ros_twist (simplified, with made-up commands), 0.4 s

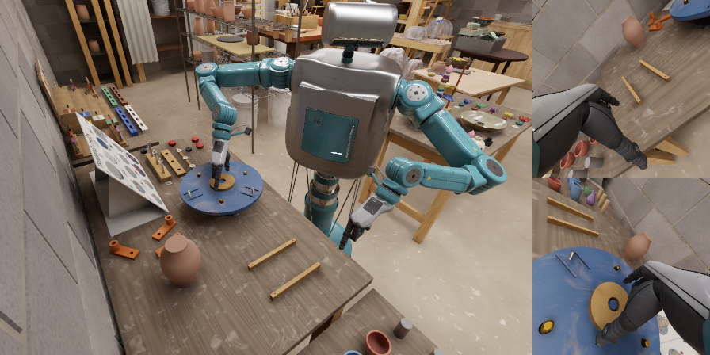R 459 -268 111, 0 1 -100, 96 27 0, 71, tips 15 -12 123, 15 106 124, 6 44 74. L 483 218 113, 0 -1 -100, -92 39 0, 72, tips 15 12 123, 16 -106 124, 6 -44 74. Base. Camera 1059 223 706, -70 -37 -61, -48 87 3

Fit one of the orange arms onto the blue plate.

right_twist: {linear: {x: -0.001, y: 0.001, z: 0.016}, angular: {x: 0.00, y: 0.00, z: 0.00}}
right_gripper: {position: 0.071}
right_thumb: {thumb_x: 0.000, thumb_y: 0.000, thumb_z: 0.000}
right_index: {index_x: 0.000, index_y: 0.000, index_z: 0.000}
right_middle: {middle_x: 0.000, middle_y: 0.000, middle_z: 0.000}
left_twist: {linear: {x: 0.000, y: 0.000, z: 0.000}, angular: {x: 0.00, y: 0.00, z: 0.00}}
left_gripper: {position: 0.072}
left_thumb: {thumb_x: 0.000, thumb_y: 0.000, thumb_z: 0.000}
left_index: {index_x: 0.000, index_y: 0.000, index_z: 0.000}
left_middle: {middle_x: 0.000, middle_y: 0.000, middle_z: 0.000}
cmd_vel: {linear: {x: 0.000, y: 0.000}, angular: {z: 0.000}}
